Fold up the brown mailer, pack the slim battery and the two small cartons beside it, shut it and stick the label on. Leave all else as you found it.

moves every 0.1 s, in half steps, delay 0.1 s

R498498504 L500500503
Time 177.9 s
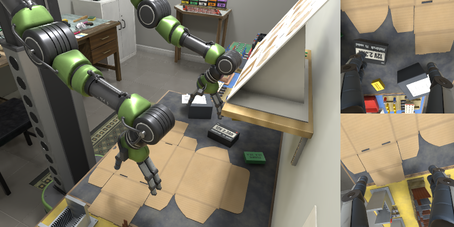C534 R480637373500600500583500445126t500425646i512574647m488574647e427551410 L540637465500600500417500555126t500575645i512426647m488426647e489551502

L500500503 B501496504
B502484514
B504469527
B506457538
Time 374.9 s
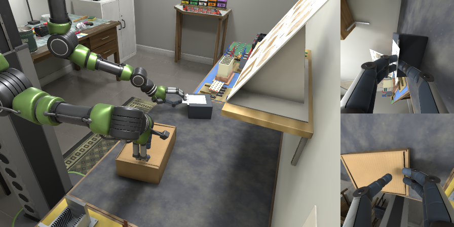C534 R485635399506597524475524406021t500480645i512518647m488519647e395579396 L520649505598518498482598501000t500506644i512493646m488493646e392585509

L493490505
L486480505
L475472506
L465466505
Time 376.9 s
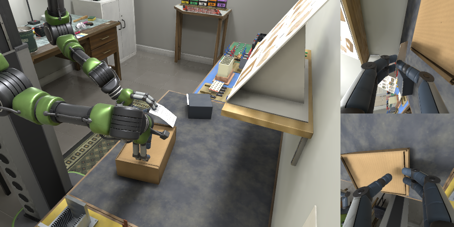C534 R485635399506597524475524406021t500480645i512518647m488519647e396579396 L486630454595521478480598504000t500505643i512493646m488494646e381581531

R505502531 L441504382501506502500
R509502555 L447508390
R511500575 L458512405
R515500590 L470522433501502504500
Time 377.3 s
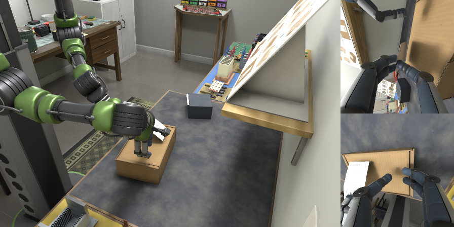C534 R486635404506597524475524406021t500480645i512518647m488519647e396579397 L477631435594521475479598505000t500505644i512493646m488494646e392583528

R516502596 L479534463505502514500
R517506598500502500500 L488540486507502524500
R516512596 L494540499509502537500
R513522581 L500538503512500545500
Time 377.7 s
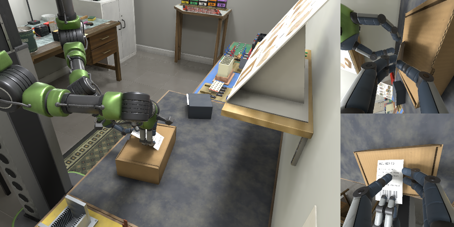C534 R489635419506597523475524406021t500480645i512518647m488519647e396579402 L473636428592529475472596508000t500505644i512493646m488494646e397585523

R509536555 L500536503513500550500
R504542529 L501528502510500542500
R501542512 L500518500505500528500
R499536506
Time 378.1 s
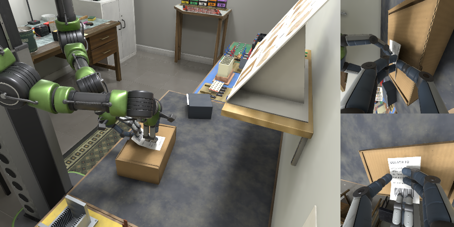C534 R490641427506597523474524406021t500480645i512518647m488519647e398578405 L473642428582552478450585514000t500505644i512493646m488494646e398585518

R500530503
R500522503
Ri500501500
Ri500502501
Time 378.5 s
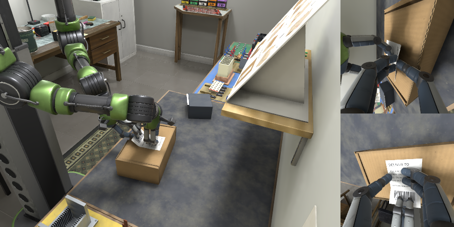C534 R490644427506597523474524406019t500480645i512516646m488517645e399578405 L473643428580556478446583514000t500505644i512494646m488494646e398585516

R498516504i500503501m500503502
Ri500504502m500504502
Ri500505502 L500500503
Rm500505503 Lt500487493i500514493m500514493
R496518505i500506503m500506503 L500498503t500495498i500505498m500505498
R498520504 L500496503t500501500i500499500m500499500
Ri500507503m500507504 L500496503t500502500i500498500m500498500
R498520504500500500500 L500494503t500503500i500497500m500497500
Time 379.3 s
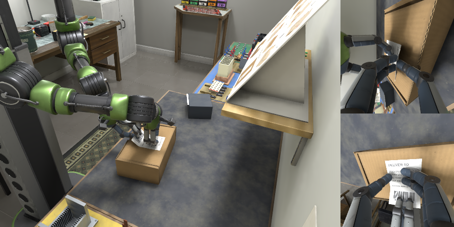C534 R490644427506597523474524406019t500480645i512516645m488516645e399578404 L473642428580556478446583514000t500506644i512493646m488493646e398585516

Ri500508503m500508504 L496494505t500503500i500495500m500495500
Ri500509504m500509504 L493494505t500507500i500493500m500493500
L490494507t500508499i500494500
Ri500510504m500510505 L489492508t500506499
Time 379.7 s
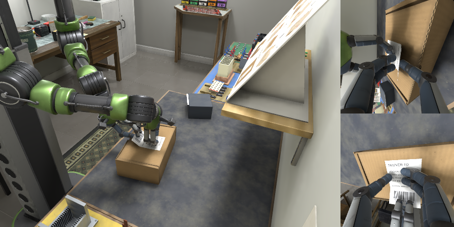C534 R490644427506597523474524406018t500480645i512516645m488516645e399578405 L473641428580556478446583514008t500513646i512488646m488489646e398585516

L486492508t500503499m500498501
Ri500511504m500511505 L484492509t500500498
R496522505m500512505 Lt500498498
Ri500512504 Lt500496498
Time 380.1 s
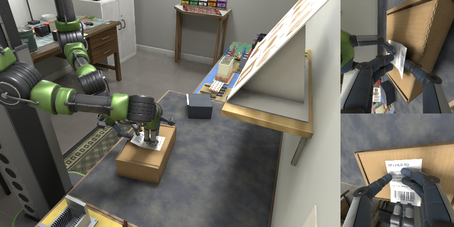C534 R491644427506597523474524406019t500480645i512516646m488516646e399578405 L472641428580555478447583514021t500522646i512485646m488485647e398585517

Ri500512504m500513504 Lt500494498
Ri500512504 Lt500494498
Ri500513504m500513504 L490498507t500494498
Rm500514504 Lt500494498
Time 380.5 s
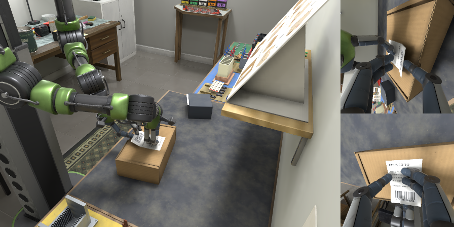C534 R491643427506597523474524406019t500480645i512517646m488517646e399578405 L472640429581555478447583514019t500520646i512485646m488484647e398585518

Ri500513504 Lt500494497
hold
Ri500513504 Lt500495497
Rm500514505 Lt500496498
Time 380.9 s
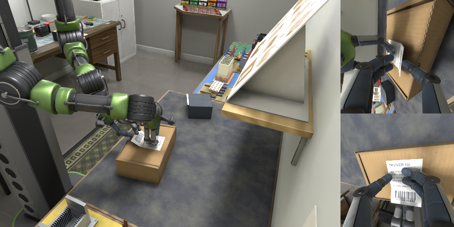C534 R491643427507597523474524406020t500480645i512518646m488517646e399578405 L471640429580555478447583514016t500518645i512485646m488484647e397585518

Ri500513504 Lt500501501
Rm500514504 Lt500503502
Ri500513503m500514504
hold
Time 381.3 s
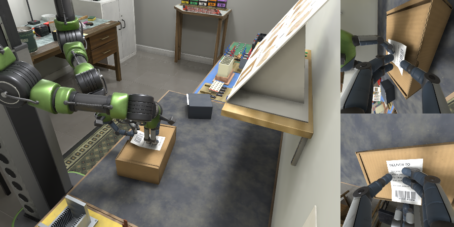C534 R491643427507597523474524406021t500480645i512518647m488518647e399578405 L470640429580555478446583514014t500516644i512485646m488484647e397585518

Rm500515504
Lt500500501
hold
Ri500513503
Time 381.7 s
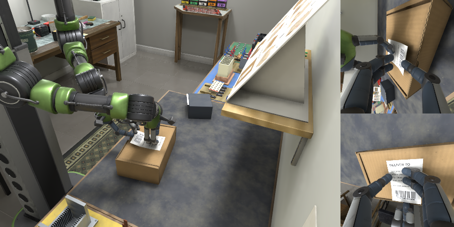C534 R491643427507597523474524406021t500480645i512518647m488518647e399578405 L470640429580555478446583514016t500517645i512484646m488484647e397585518

hold
L500500503
Rm500515504 L497498502
L495498503
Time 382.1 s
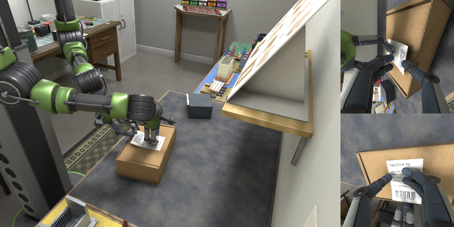C534 R491643427507597523474524406021t500480645i512518647m488518647e400578405 L470639429580555478446583514016t500517646i512485646m488484647e397585518

hold
Rm500516504
hold
hold
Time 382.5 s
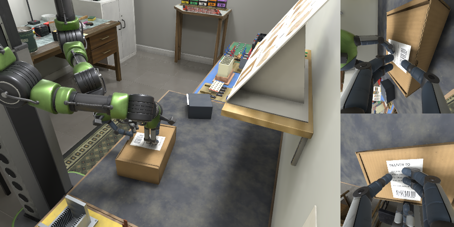C534 R491643427507597523474524406021t500480645i512518647m488518647e400578405 L469639429580555478446583514016t500517646i512485646m488484647e397585519

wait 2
L504502502
hold
Ri500513502
hold
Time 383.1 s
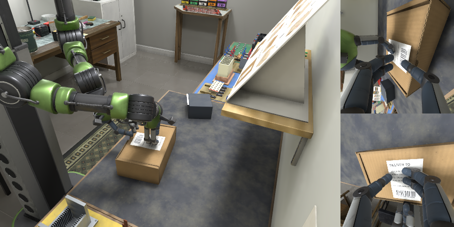C534 R491643427507597523474524406021t500480645i512519646m488518646e399578405 L469639429580555478446583514016t500517646i512485646m488484647e397585519

hold
R496518501 L483496517501494502500t500508499i500492500m500492499
R493514500i500512503m500517504 L464488535501488504500t500512499i500488500m500488499
R483512504 L456478566502480506500i500489500m500489500
R472514505i500511503 L461472591501474509500t500506500
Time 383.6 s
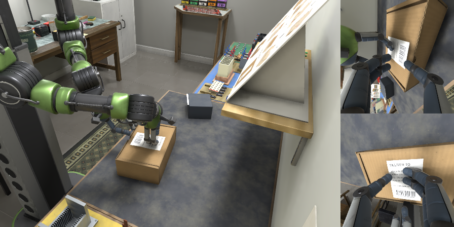C534 R491643427507597523474524406022t500480645i512520646m488519647e399578405 L466637432580556481445583512031t500525645i512477646m488477646e396585521

R461514508i500510503 L482470610501472509500
R454516511i500508502 L504470620501470509500
R452518512i500506502m500513503 L520470623501470509500m500499500
R453520513i500504502 L528472622501470509500
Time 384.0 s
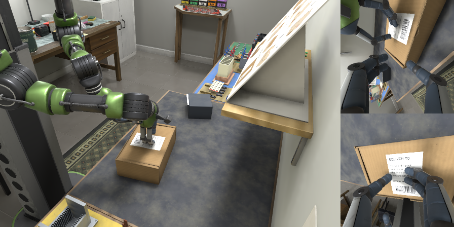C534 R487643428507597523475524406026t500480645i512524648m488523648e395580405 L463632449579561494440580504039t500529645i512472646m488473647e391583530

R455520512i500502501m500509502 L527478608501472509500
R455518512i500502501m500507502 L523484589500478507500
R455520512i500501501m500506502 L516490557501486504500
R458518513i500501501m500505502 L507496531501492502500
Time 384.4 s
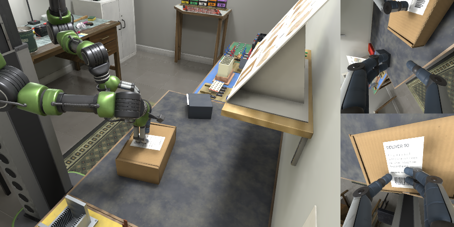C534 R481643430508597522475524406026t500480645i512523648m488524648e389582406 L467628465576564505436577495040t500529645i512472646m488472647e383581533

R466522511i500500501m500504502
R477524509m500504501 L502502506
R485524506i500501500m500504501
Ri500501500m500504501
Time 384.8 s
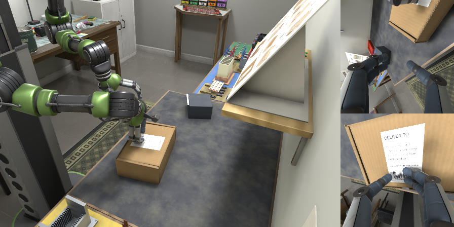C534 R477643430508597522475524406023t500480645i512519647m488521647e385583406 L468628468576565507436576494040t500529645i512472646m488472647e381580533

Ri500502501m500504502
hold
Rm500504503
hold
hold
Ri500504502
hold
L502502506
Ri500505502m500504503
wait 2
R493496507t500496500i500510502m500509502
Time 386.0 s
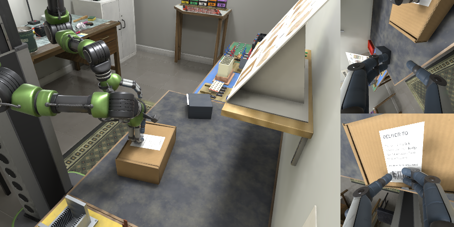C534 R477644430507597522475523406021t500480645i512518646m488519647e384583406 L468628468576565507436576494040t500529645i512472646m488472647e381580533

R492470503t500488500i500519501m500519502
R490442482i500521501m500521501
R491422455i500513499m500513499
R489430425i500501499m500500498
